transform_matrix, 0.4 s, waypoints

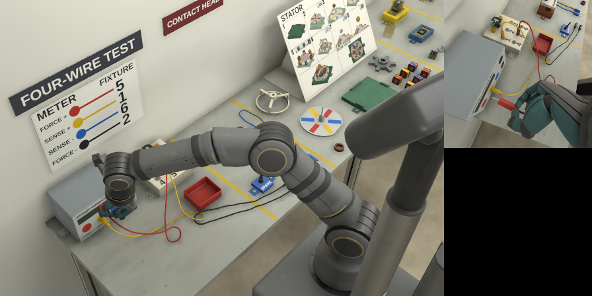R 517 320 135, 40 56 -73, -19 -73 -66, 0, tips 15 30 90, 16 45 92, 5 37 54. Base. Camera -186 640 1130, 49 -49 -72, -71 -70 -1
matrix: 0.897 -0.186 0.400 0.517 -0.399 -0.729 0.556 0.320 0.188 -0.659 -0.728 0.135; gripper: 0.000; thumb: 0.015 0.030 0.090; index: 0.016 0.045 0.092; middle: 0.005 0.037 0.054
base: 0.000 0.000 0.000

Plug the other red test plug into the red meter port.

matrix: 0.906 -0.129 0.402 0.535 -0.380 -0.666 0.642 0.351 0.185 -0.735 -0.652 0.037; thumb: 0.015 0.035 0.088; index: 0.016 0.042 0.090
